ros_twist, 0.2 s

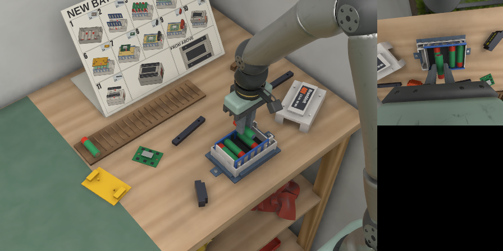R 473 -59 90, 0 0 -100, -1 100 0, 17. Base. Camera -104 582 1065, 51 -41 -75, -63 -78 0

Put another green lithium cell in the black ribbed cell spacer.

twist: {linear: {x: -0.053, y: -0.059, z: -0.022}, angular: {x: 0.00, y: 0.00, z: 0.00}}
gripper: {position: 0.013}
cmd_vel: {linear: {x: 0.000, y: 0.000}, angular: {z: 0.00}}
